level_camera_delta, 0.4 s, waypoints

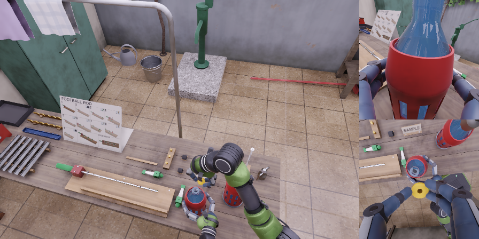R 37 839 401, -4 100 5, 94 6 -33, 21, tips 0 -20 145, 12 18 147, -12 18 147. L 18 1067 414, -39 17 91, 92 0 40, 94, tips 0 56 145, 12 -56 146, -12 -56 146. Base. Camera 1217, -4 76 65, 100 5 0

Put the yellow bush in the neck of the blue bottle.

R466550503494495495486t500508497i500493498m500493498 L499502500500500500485t500463496i500531499m500531499 B500500500
